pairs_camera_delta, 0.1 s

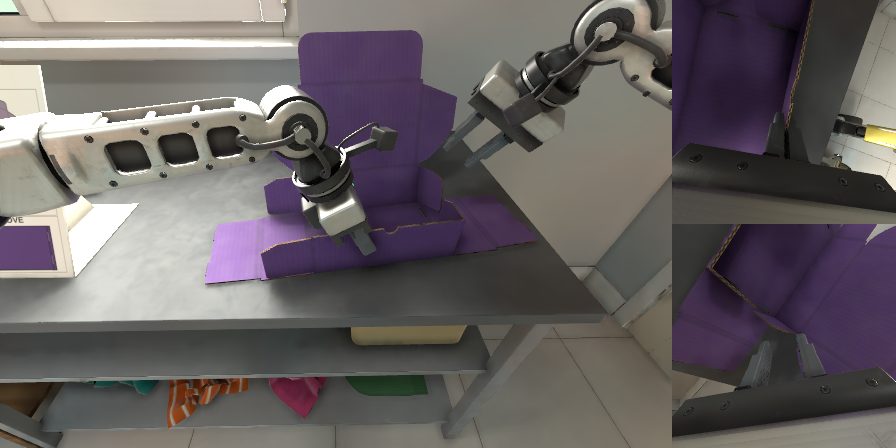R 202 -117 467, -37 38 85, -81 -58 -9, 34. L 44 29 432, 43 63 65, 17 65 -74, 3. Base. Head -9 40. Camera 354, 0 -77 -64

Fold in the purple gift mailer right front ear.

R: position x=-12 y=+4 z=+4 rotation rx=+8.9 ry=+1.5 rz=-13.4 grip=+1 | L: position x=+0 y=+0 z=+0 rotation rx=-0.3 ry=+0.0 rz=-0.1 grip=-3 | base forward=+0 left=+0 turn_left=+0.0
